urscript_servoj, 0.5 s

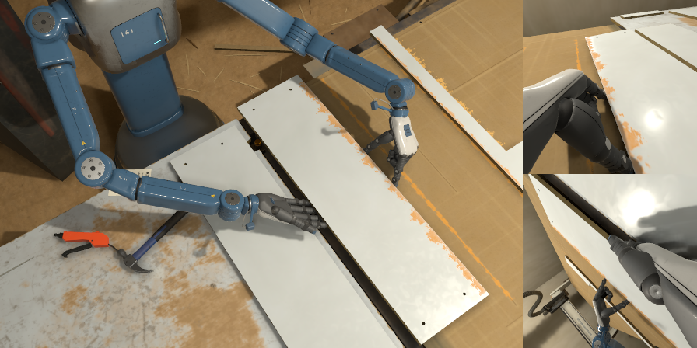R joints 65 15 -86 65 -31 15 -102, 892 219 151, 19 92 34, 38 25 -89, 41, tips 79 148 105, 39 204 137, 7 215 148, -24 203 142, -57 176 119. L joints 39 35 -4 57 65 -68 -8, 882 516 31, 0 -51 -86, -100 -2 1, 97, tips 19 14 175, 20 -147 176, 8 -62 106, -14 -57 94, -30 -55 85. Torso joints 379. Camera 1475 -268 1768, -41 21 -89, 53 85 -5
servoj([1.1325, 0.2609, -1.5075, 1.1293, -0.5414, 0.2664, -1.7779]) # right
rq_move(179) # right
set_thumb([0.079, 0.148, 0.105]) # right
set_index([0.039, 0.204, 0.137]) # right
set_middle([0.007, 0.215, 0.148]) # right
set_ring([-0.024, 0.203, 0.142]) # right
set_little([-0.057, 0.176, 0.119]) # right
servoj([0.6877, 0.6122, -0.0768, 0.9884, 1.1394, -1.1937, -0.1481]) # left
rq_move(74) # left
set_thumb([0.019, 0.014, 0.175]) # left
set_index([0.020, -0.147, 0.176]) # left
set_middle([0.008, -0.062, 0.106]) # left
set_ring([-0.014, -0.057, 0.094]) # left
set_little([-0.030, -0.055, 0.085]) # left
set_torso([0.379])

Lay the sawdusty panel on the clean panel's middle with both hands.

servoj([1.0850, 0.2396, -1.4464, 1.1018, -0.5417, 0.2961, -1.8277]) # right
rq_move(174) # right
set_thumb([0.079, 0.148, 0.106]) # right
set_index([0.038, 0.204, 0.138]) # right
set_middle([0.003, 0.224, 0.137]) # right
set_ring([-0.029, 0.214, 0.126]) # right
set_little([-0.057, 0.174, 0.120]) # right
servoj([0.6880, 0.5992, -0.0813, 0.9944, 1.1430, -1.1952, -0.1439]) # left
rq_move(101) # left
set_thumb([0.030, 0.011, 0.177]) # left
set_index([0.029, -0.148, 0.177]) # left
set_ring([-0.014, -0.058, 0.094]) # left
set_little([-0.030, -0.056, 0.085]) # left
